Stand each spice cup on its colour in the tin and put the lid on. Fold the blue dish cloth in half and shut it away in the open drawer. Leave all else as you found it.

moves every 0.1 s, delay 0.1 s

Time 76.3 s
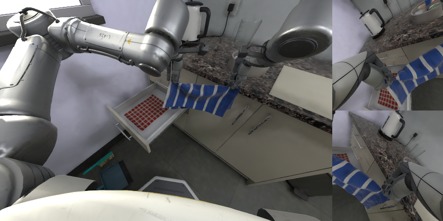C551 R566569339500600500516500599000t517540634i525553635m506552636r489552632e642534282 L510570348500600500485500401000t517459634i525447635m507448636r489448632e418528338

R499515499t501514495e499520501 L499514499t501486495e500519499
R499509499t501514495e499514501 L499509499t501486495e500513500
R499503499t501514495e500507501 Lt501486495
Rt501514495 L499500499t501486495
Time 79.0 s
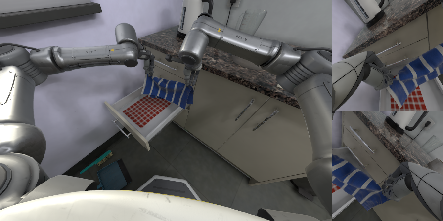C551 R528592372501600499541501591000t517540634i525553635m506552636r489552632e602545320 L476593395500600499460499408000t517459634i525447635m507448636r489448632e389545326

R466520528502506500500t501514495 L472519540501507500500t501486495
R466521528502506500500t501514495 L473521540501507500500t501486495
R467523528501506501500t501514495 L473522539501506500500t501486495
R469525527501506501500t501514495e453518507 L474524537501505500500t501486495
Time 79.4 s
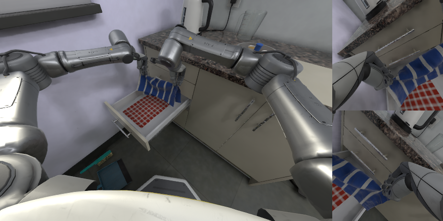C551 R512602385501600499549500587000t517540634i525553635m506552636r489552632e582550326 L463603413500600499451499413000t517459634i525447635m507448636r489448632e389550326

R473530523502505500500t501514495 L479530531501505500500t501486495
R480537517502504500500t501514495 L485536524502504500500t501486495
R488542510t501514495 L491542514501502500500t501486495
R495544505501501501500t501514495 L497543506t501486495
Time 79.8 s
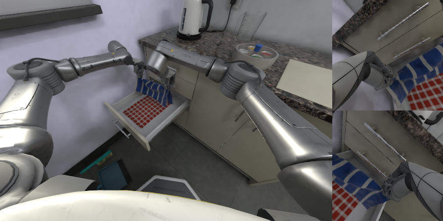C551 R502618394501600500555500583000t517540634i525553635m506552636r489552632e564559328 L454619425500600500445500416000t517459634i525447635m507448636r489448632e394557328

R499544500t501514495 L500544500t501486495
R499543496t501514495e493528495 L499543496t501486495e506523500
R496536491t501514495 L496536491501500500500t501486495
R492528485t501514495e493513497 L492527486t501486495
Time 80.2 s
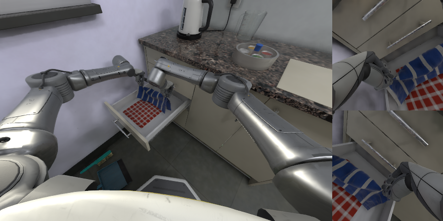C551 R500637394500600500556500583000t517540634i525553635m506552636r489552632e559568327 L453637425500600499445500416000t517459634i525447635m507448636r489448632e397567329

R489521482t501514495e491506498 L489521481t501486495
R488520479t501514495e489509498 L487520479t501486495
R488520478t501514495e492513496 L487520479t501486495
R488520479t501514495 L486520479t501486495
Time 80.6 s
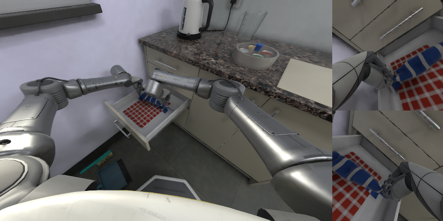C551 R495647386500600501556499583000t517540634i525553635m506552636r489552632e556573326 L448647418500600500445500416000t517459634i525447635m507448636r489448632e392572324

R487519479t501514495 L487519479t501486495
R488518478t501514495 L486519480t501486495
R488519478t501514495 L486519480t501486495
R488519478t501514495 L486519479t501486495
